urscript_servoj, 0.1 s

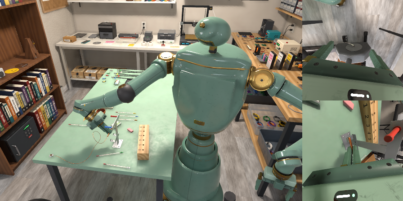R joints 86 12 114 69 33 141 25, 380 -452 82, -16 66 -73, -23 69 68, 4. L joints 25 74 -45 115 90 -88 63, 350 392 24, 0 0 -100, 0 100 0, 110. Torso joints 339. Base. Camera 1085 166 854, -76 -38 -53, -44 90 -1
servoj([1.5014, 0.2064, 1.9822, 1.2017, 0.5722, 2.4571, 0.4398]) # right
rq_move(245) # right
servoj([0.4329, 1.2861, -0.7783, 2.0002, 1.5739, -1.5425, 1.0987]) # left
rq_move(0) # left
set_torso([0.339])
set_base([0.000, 0.000, 0.0000])

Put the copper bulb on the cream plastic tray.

servoj([1.5972, 0.2580, 1.9643, 1.2399, 0.4532, 2.4096, 0.3355]) # right
rq_move(255) # right
servoj([0.4310, 1.2890, -0.7779, 2.0021, 1.5739, -1.5398, 1.0982]) # left
set_base([0.000, 0.000, 0.0003])
